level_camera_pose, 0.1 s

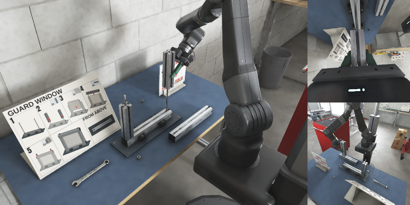R 71 579 988, -55 62 -56, 71 0 -70, 40. Base. Camera 1608, 0 60 80, 100 -1 0
R518645497445562444571500430040 B500500500

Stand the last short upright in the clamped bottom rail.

R518649497445562444571500430000
